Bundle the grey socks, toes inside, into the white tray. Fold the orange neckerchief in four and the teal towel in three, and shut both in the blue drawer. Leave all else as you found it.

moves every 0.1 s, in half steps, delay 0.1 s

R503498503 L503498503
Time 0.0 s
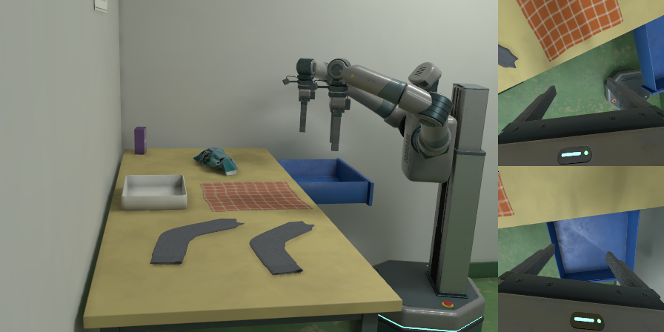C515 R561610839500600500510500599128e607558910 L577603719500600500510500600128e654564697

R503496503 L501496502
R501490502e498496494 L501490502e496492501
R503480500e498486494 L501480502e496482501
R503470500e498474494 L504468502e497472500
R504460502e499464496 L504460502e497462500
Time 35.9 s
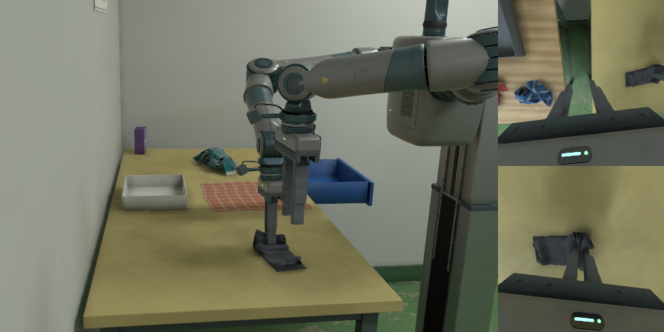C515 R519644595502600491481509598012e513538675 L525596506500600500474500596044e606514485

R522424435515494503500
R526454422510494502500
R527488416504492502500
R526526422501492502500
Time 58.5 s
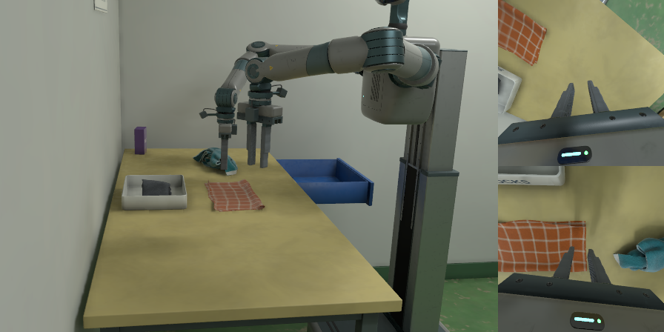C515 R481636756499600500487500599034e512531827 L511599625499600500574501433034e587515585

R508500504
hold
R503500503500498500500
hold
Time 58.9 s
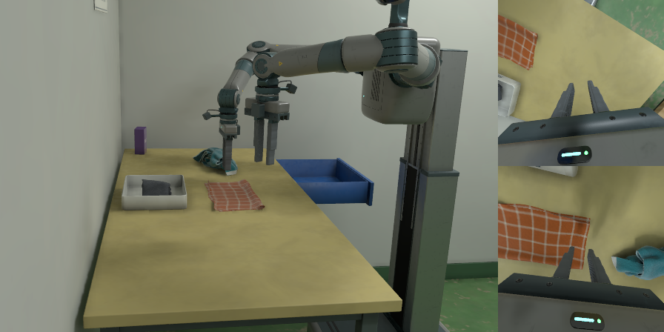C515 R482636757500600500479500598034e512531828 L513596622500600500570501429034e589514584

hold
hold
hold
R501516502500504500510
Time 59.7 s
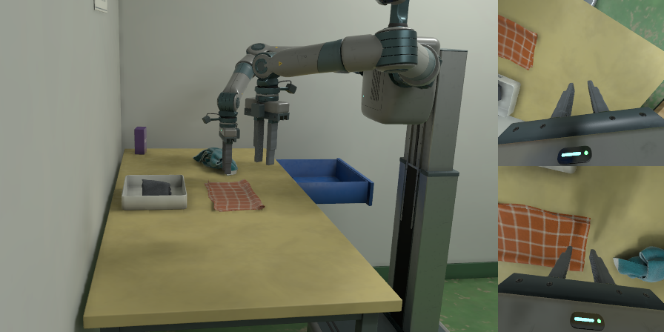C515 R482643757501600500481500598044e511537826 L513596622500600500570500429034e589514584

R503552503
R501528502
R503512503
hold
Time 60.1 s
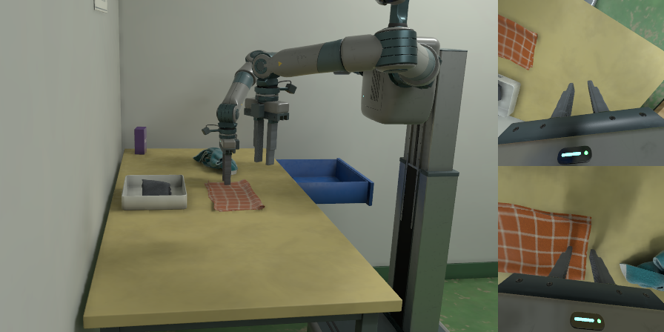C515 R482651757500600500483500599044e512541825 L513596622500600500570500429034e589514584

hold
hold
R501502502500500500460
R503502500500500500460
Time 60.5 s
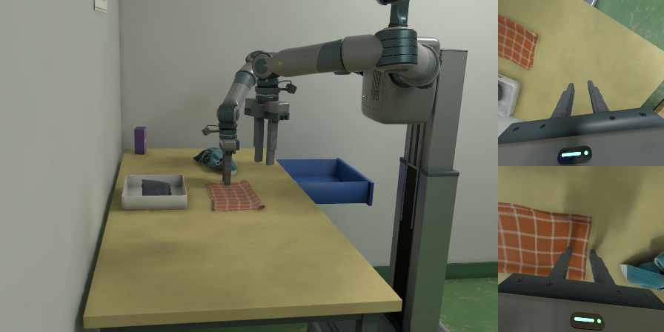C515 R482651757500600500483500599036e512541825 L513596622500600500570500429034e589514584

R503502500502500499464
R504502499
hold
R504502499500500500500
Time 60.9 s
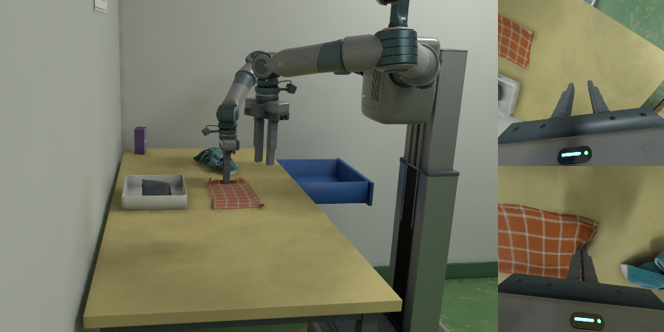C515 R482651756501600500483500599004e511541824 L513596622500600500570500429034e589514584

R503502500
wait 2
R503486495
R504468483
R508434465
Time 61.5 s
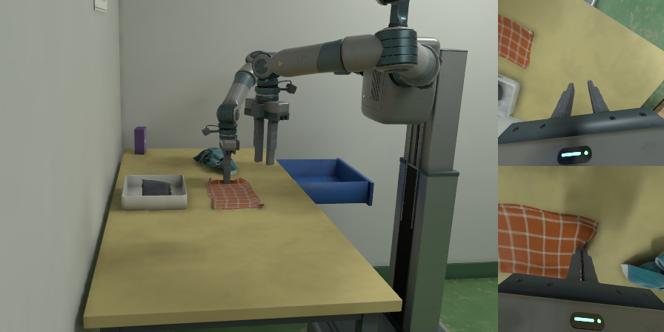C515 R482650755501600500483500599004e511540824 L513597622500600500570500429034e589514584

R512404449
R516388428501500502500
R519386412504500502500
R522398397510500502500
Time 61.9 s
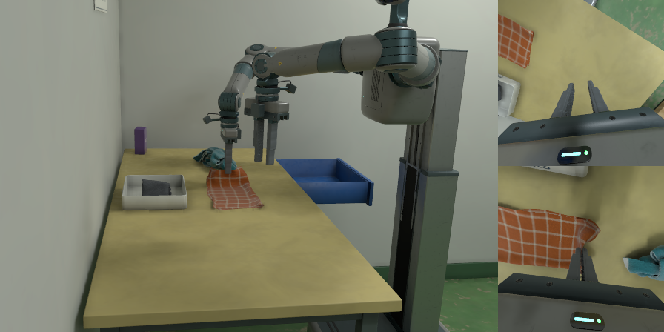C515 R484634745500600500483499599004e510532819 L513596622500600500570500429034e589514584

R524412384513500503500e487446374
R525438373515500503500
R527462366518500503500
R528496363517500504500
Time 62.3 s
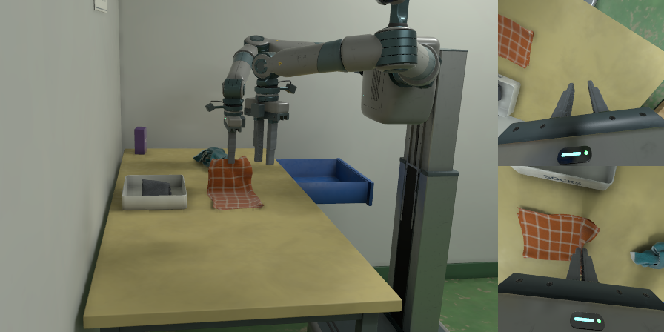C515 R488623726499600509483491598004e508524797 L513596622500600500570500429034e589514584

R526524365517500504500
R526550370514500504500
R526566378514500504500
R523574393511500504500
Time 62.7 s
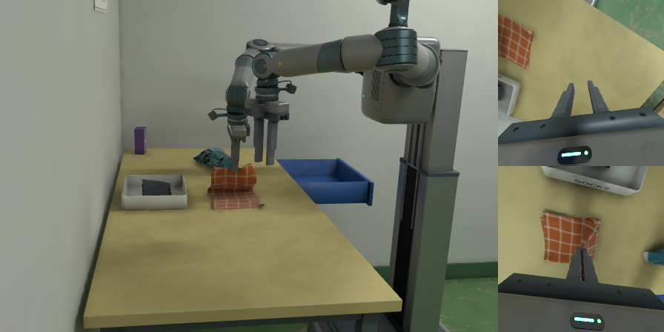C515 R491628704498598518483482597004e512531770 L513597622500600500570500429034e589514584

R520576411
R515578430
R512576446
R508564460
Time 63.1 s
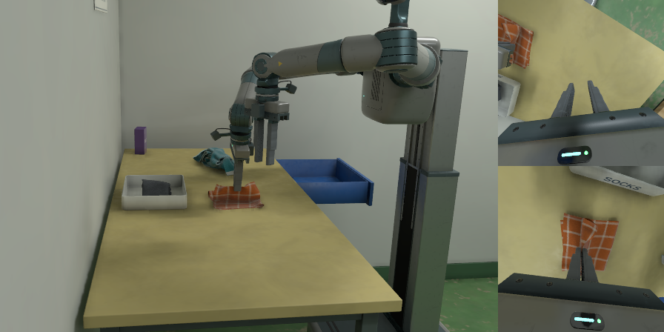C515 R494641691497598521483479596004e519542753 L513596622500600500570500429034e589514584

R506546472
hold
R503510495
hold
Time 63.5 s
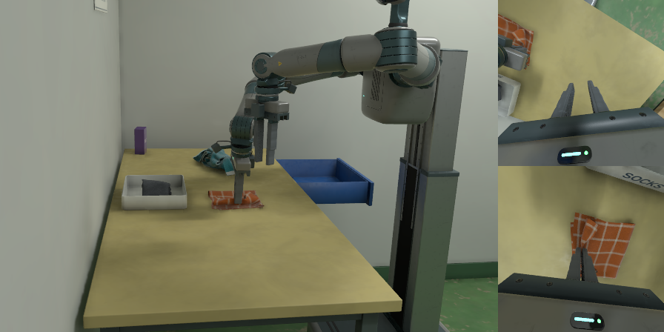C515 R495647687496598521483479596004e522547748 L513596622500600500570500429034e589514584

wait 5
R501498504
hold
hold
R503496497500500500537
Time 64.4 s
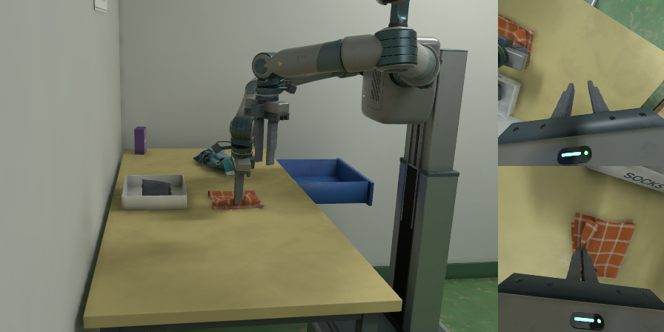C515 R494647687496598521483479596004e522548748 L513596622500600500570500429034e589514584

R505490488
R510466474493500498500
R508440472486500499500
R499426508476500496500
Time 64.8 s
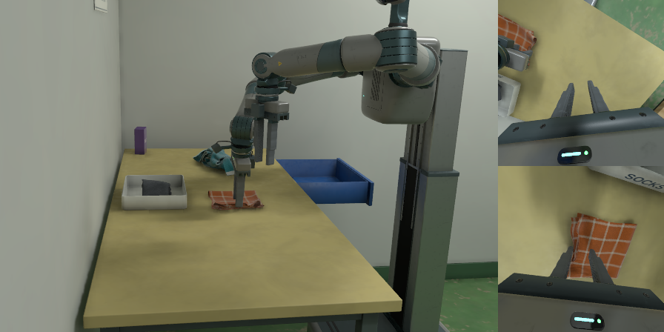C515 R495645684497598519483480597041e522546747 L513597622500600500570500429034e589514584

R490428557472498494500
R481446609472498494500e429442672 L501496504
R478462637475498495500e439458684
R477480648e457470672
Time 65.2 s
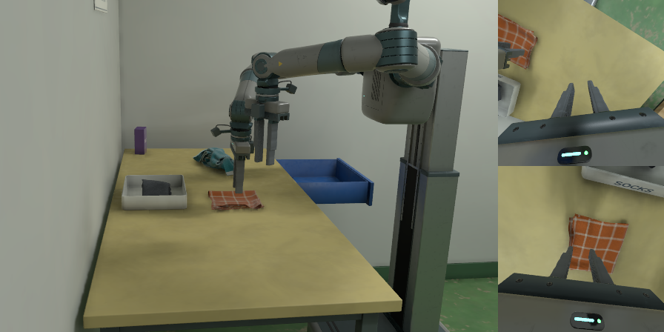C515 R493635692498600505482494598041e511536771 L513596622500600500570500429034e588514584

R479492644e474482651
R481498619
R487500588
R493500552
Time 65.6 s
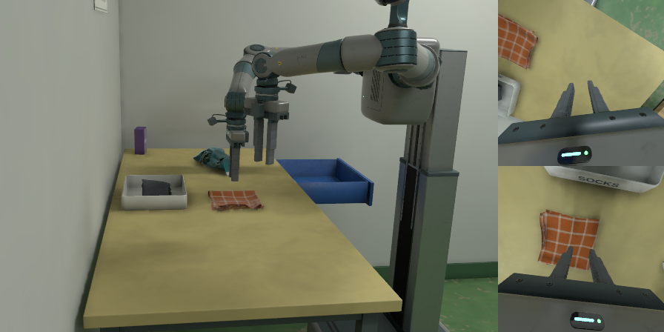C515 R489633714499600500482500598041e508533792 L513596622500600500570500429034e589514584

hold
hold
hold
hold
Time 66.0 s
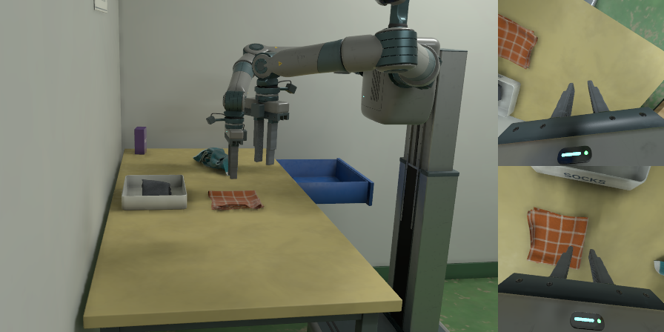C515 R489634718500600500482500598041e508533795 L513596621500600500570500429034e589514584

R503512500500500500504
R503526497
R503552495499502498500
R505570493499504498500
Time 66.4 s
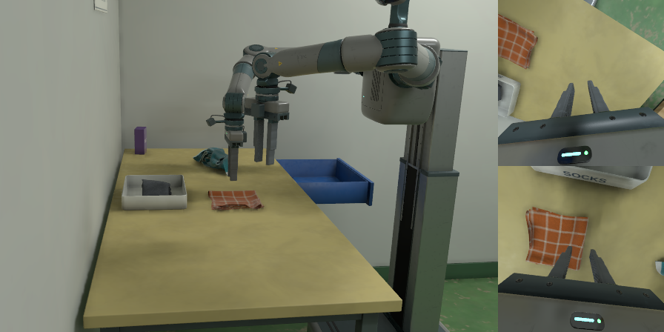C515 R489637718500600500482500598045e508535794 L513596622500600500570500429034e589514584

R503576495
R503570497
R502550499
R503534500
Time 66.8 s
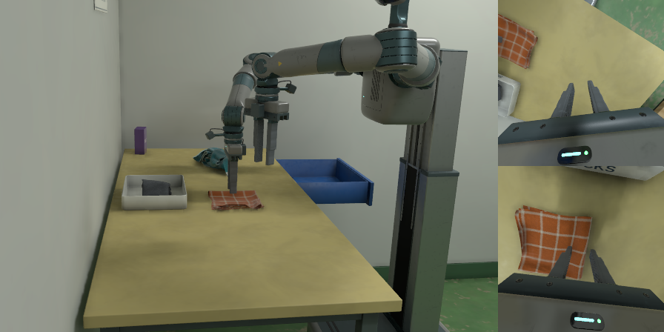C515 R489649717501600500484500599045e509543791 L513596622500600500570500429034e589514584

hold
R501508502498500501500
hold
hold
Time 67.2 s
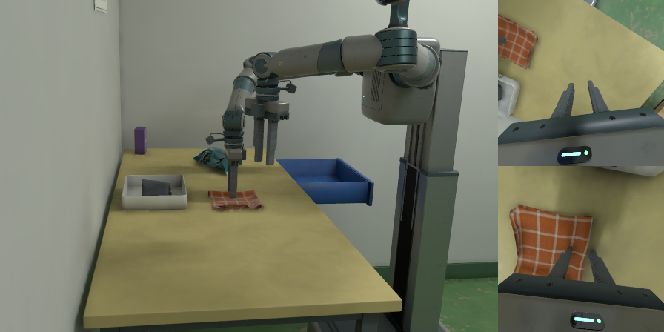C515 R489651717500600499484501599044e509545791 L513596622500600500570500429034e589514584

hold
R503502500500500500460
R503502500500500500460
R504502499501500502460
R503502497
hold
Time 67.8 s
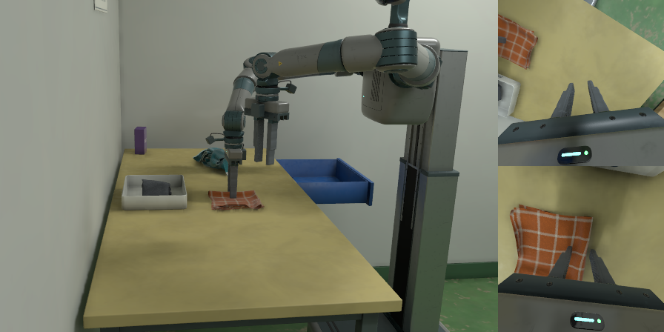C515 R489651716500600499484501599024e509545791 L513596622500600500570500429034e589514584

R501502502502500499490
R503502503502500499495
R503502503500500500493
R503502503500500500495
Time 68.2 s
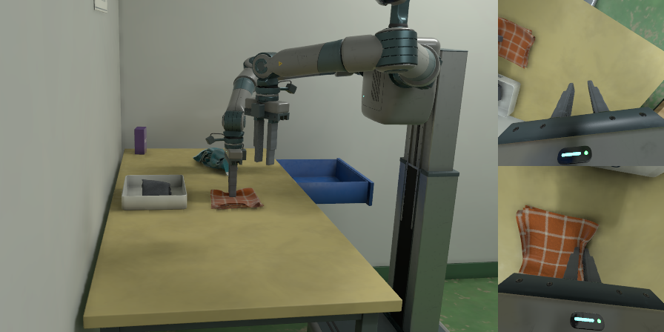C515 R489651716500600499484501599011e509545790 L513596622500600500570500429034e589514584

R503502503500500500495
R503502503500500500495
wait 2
R510498515500504500500
R523494531502510499500
R540490558503522500500
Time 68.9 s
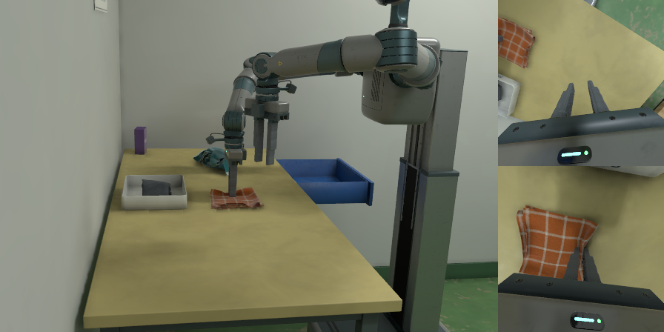C515 R489651716500600499485501599010e509544792 L513596622500600500570500429034e589514584

R556486584503530500500
R568486605500534500500
R574486618500532500500
R577490628502528499500
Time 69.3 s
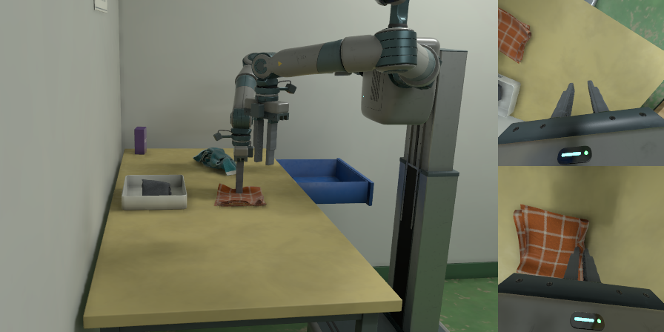C515 R498649729499600500500500600010e508541806 L513596622500600500570500429034e589514584

R579494634502522499500
R577496638500518497500e523486626
R576496640500516497500e530486628
R568498643500514497500e538490629
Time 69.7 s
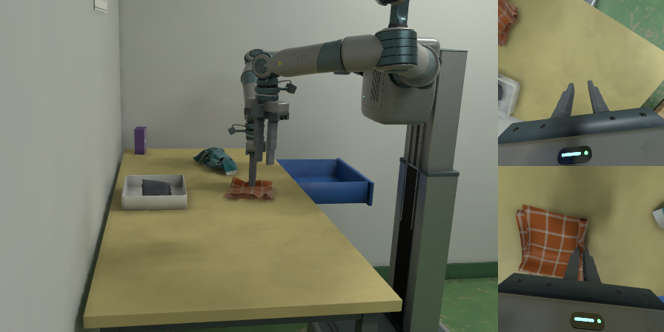C515 R510648750499600500513500599010e512538827 L513596622500600500570500429034e589514584

R561498647502512499500e548490637
R549500651e559492641
R539498654500500500500e577506651
R524498656500488500500e589506649
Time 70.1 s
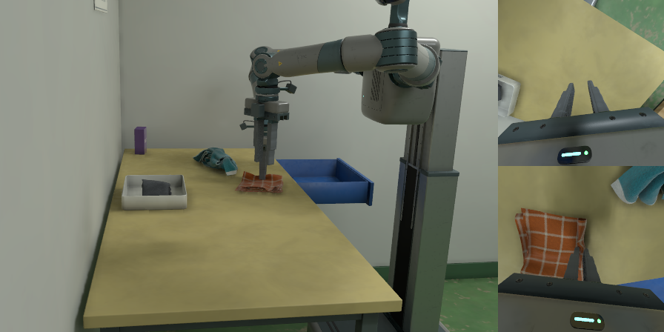C515 R519648773500600500519500598010e521537849 L513596622500600500570500429034e589514584

R513500658502478499500e599508646
R501500659502472499500e607502637
R493498658502468499500
R484498658500468500500e615500612
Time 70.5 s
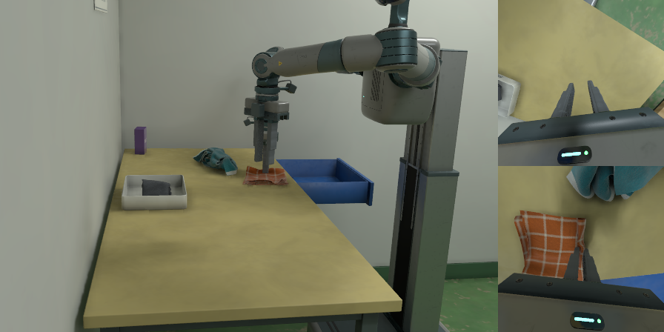C515 R521648798500600500507500600010e538538873 L513596622500600500570500429034e589514584

R479498657501468502500e612496599
R476498657501472502500
R473498657501480502500
R468496653501496502500
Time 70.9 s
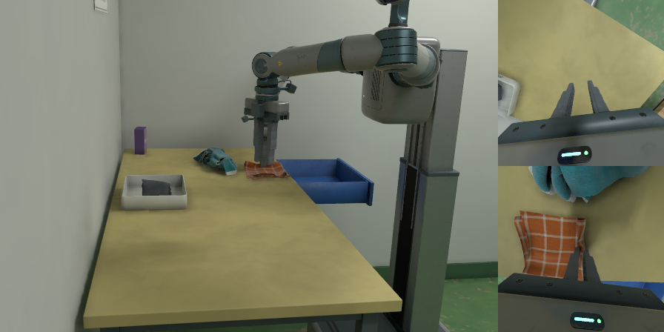C515 R517648823500600500491500600010e556537888 L513596622500600500570500429034e589514584

R464498651501514502500
R459498652501528502500
R458498651500536500500
R467498646502548499500
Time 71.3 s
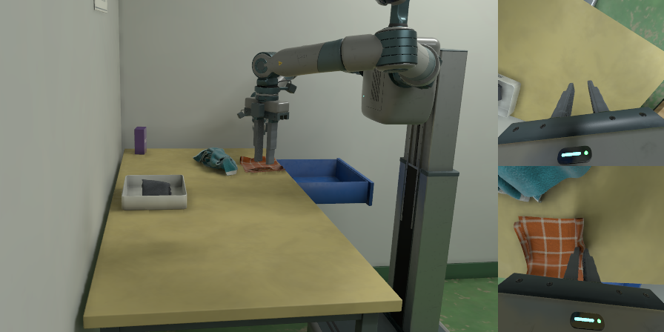C515 R511648847500600500497500600010e568536895 L513596622500600500570500429034e589514584

R482498636503560500500e538496518
R503496614503576500500e541494518
R522496590501588502500e548492520
R542496564501596502500
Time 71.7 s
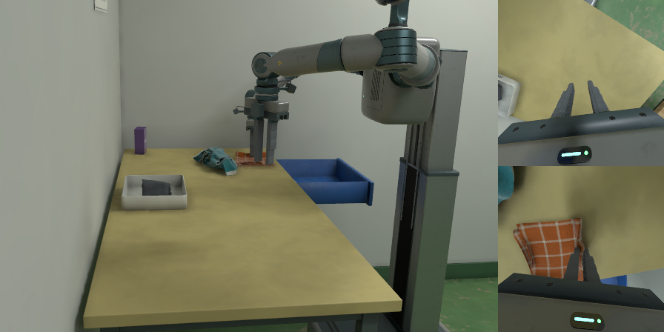C515 R508648867500600500525500597010e574535897 L513596622500600500570500429034e589514584

R556498547501598502500
R577498530501600502500
R593498519500600500500
R606498509500598500500
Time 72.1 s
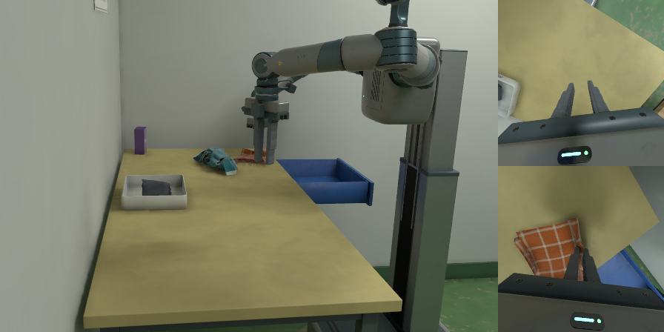C515 R518648876500600501576500565010e588535902 L513596622500600500570500429034e589514584

R611498502500590500500
R615502501500568500500
R618506504500546500500e601498513
R618514509499524498500e599498510
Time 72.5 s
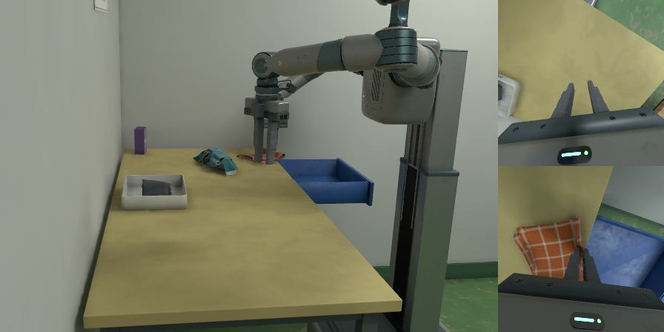C515 R535648877500600501597500524010e603534905 L513596622500600500570500429034e588514584

R617522513499512498500e593496506
R614530515e582494502
R612538517e567480502
R608548518500500500500e542474501
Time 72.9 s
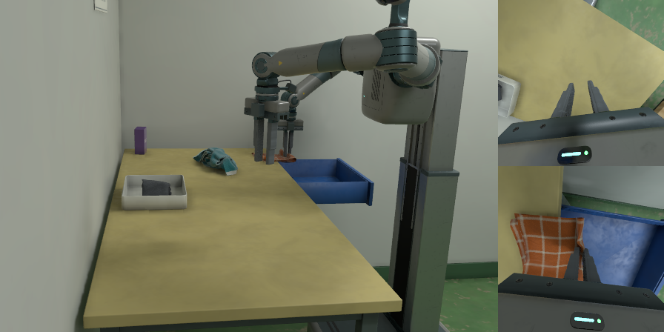C515 R553652880500600500599500517010e618534906 L513596622500600500570500429034e588514585

R602558517e514470499
R594570516e482472500 Le497498503
R587578514e450478499
R582584515e435490499
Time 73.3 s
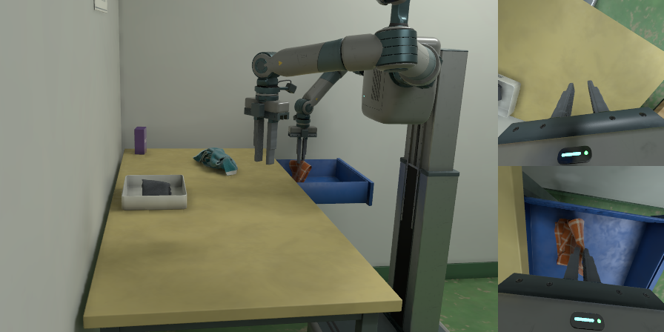C515 R569662882500600501599500516010e618529906 L513596622500600500570500429034e588514585

R583582512e431502497
R585572513e443508497
R587554511e462510498
R573536510
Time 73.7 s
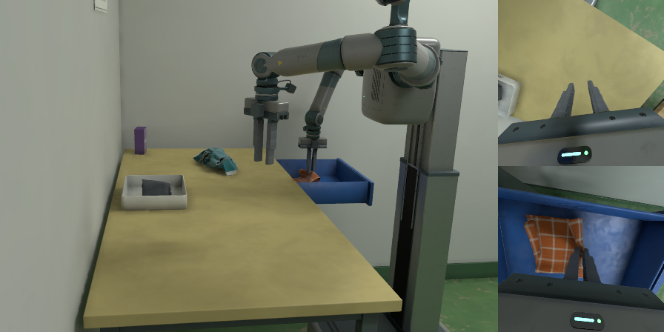C515 R582675885500600501599500517010e608529906 L513596622500600500570500429034e588514585

R555520507
R534510503
hold
hold
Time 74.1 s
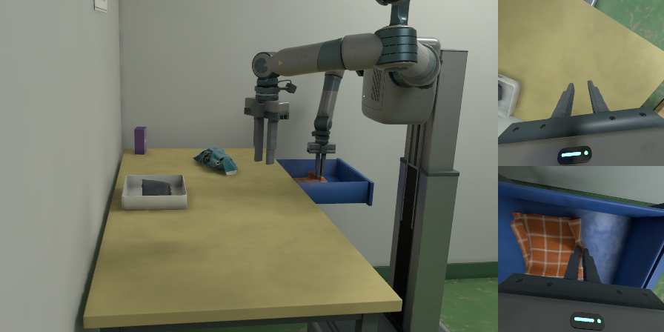C515 R590678886500600500599500517010e607530905 L513596622500600500570500429034e588514585

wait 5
R500500497
hold
hold
hold
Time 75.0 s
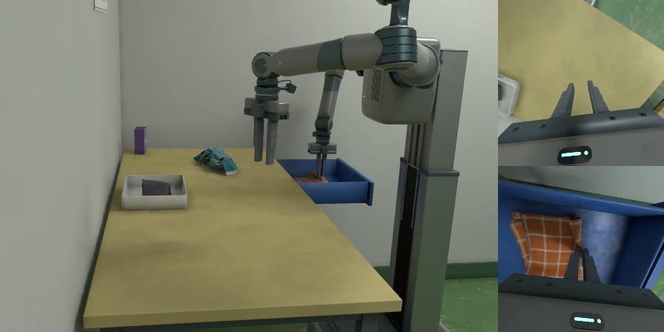C515 R590679886500600500599500517010e607530905 L513596622500600500570500429034e588514585

R504490499500500500528 L500502516500498500530
R506480501 L495508538502494499500
R500456497 L486520581504488499500
R486432496 L477528617506482498500
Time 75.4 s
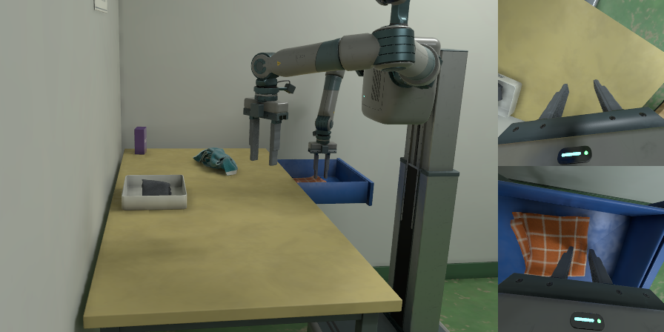C515 R591676886500600500599500517038e609528906 L512598627500600501572500431064e585514586

R461408488 L473536647507478499500
R439392483 L469538660509476498500e398510565
R423384475498500501500 L468542666509474498500e394508576
R416382473 L468540669510474500500e394510585
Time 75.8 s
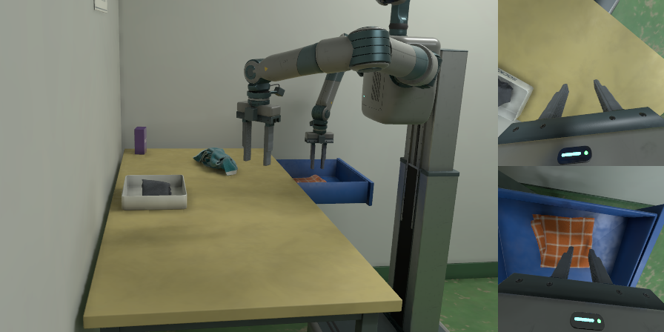C515 R583661884500600501599500516038e616518905 L507604651501600505581502441064e570515596

R410386466 L468542669510474500500e397516589
R405394457498496501500 L471542669510474500500
R398412442501476504500 L468542669510474500500
R393430430502452509500 L468542669512474498500e407534607
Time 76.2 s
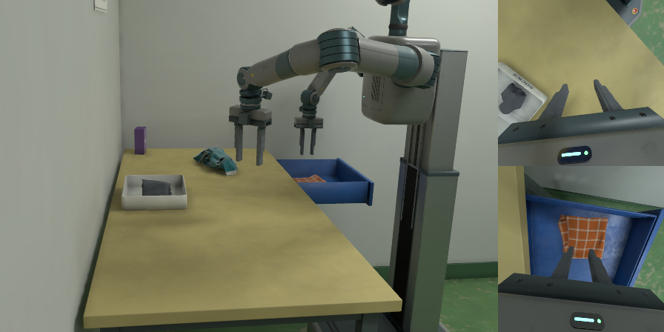C515 R568644878500600500598500519038e619514904 L502611678501600509588503453064e554518610

R388454414503430513500 L468542669512476498500e412536614
R386470405501418514500 L469544667510476497500e419536618
R382484397503412516500 L469546667509478498500e425540623
R383488392503410516500 L469546667509478498500e432546628
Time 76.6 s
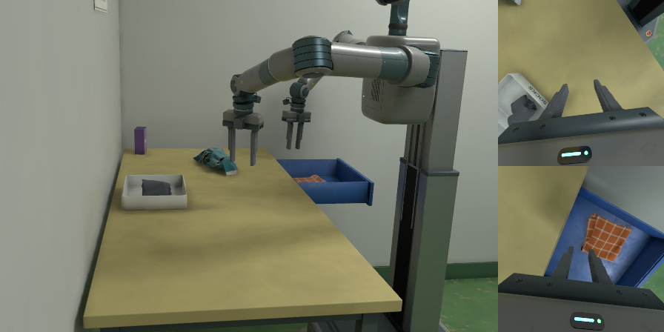C515 R549638864493600500582506557038e609520905 L496618705502599515594503466064e540524629

R382492390504412515500 L468546666509478498500e438550636
R380494389504414515500 L468546666509480498500e446552640
R379496387507416515500 L470548665507480496500e454554646
R378498386510420515500 L470550665507480496500
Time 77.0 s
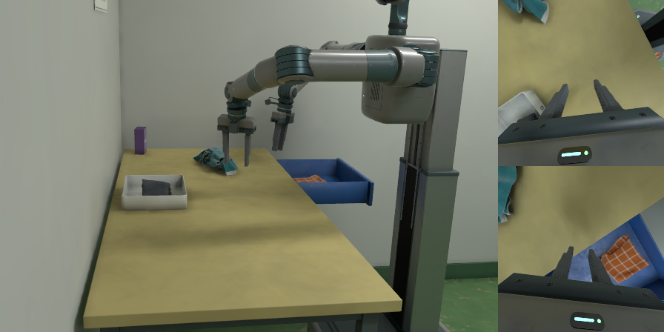C515 R530637846486599497545509589038e593533903 L491626732502598519597502477064e531531651

R378500383511422517500 L470548665507478496500
R375502383511424517500 L470548665509478498500
R378502386511426517500e375570439 L470546662507480499500e495562662
R384502391511430517500 L472544652507482499500e504558660
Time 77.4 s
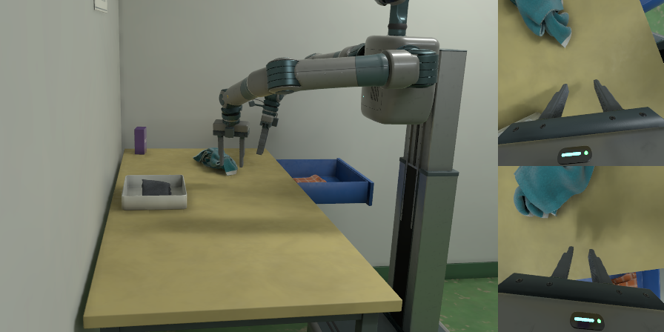C515 R510638828479598495503506600038e573547896 L485634759503597523599500489064e528542675

R408502413510444512500 L477534623506484501500
R434500435508458509500 L484524588506488501500
R464498462505476506500 L491512549
hold
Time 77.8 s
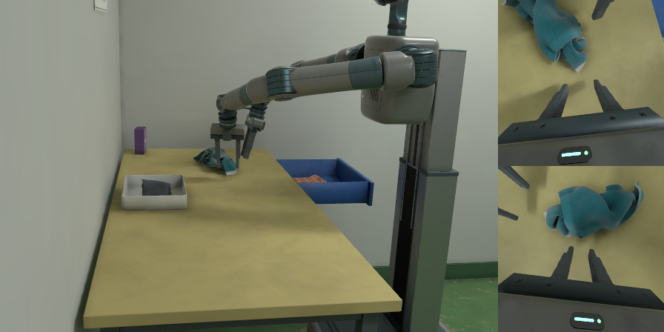C515 R497639817476597494476500597038e560552888 L482639776502597525600499496064e529548693

hold
R500498497
L502498499500500500500
hold
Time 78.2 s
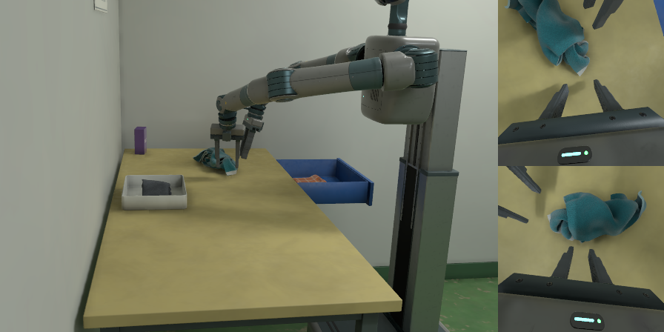C515 R496638816475597494474500597038e560553888 L482639777501597526600500496064e529548694

hold
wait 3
R504496499 L503496495
hold
hold
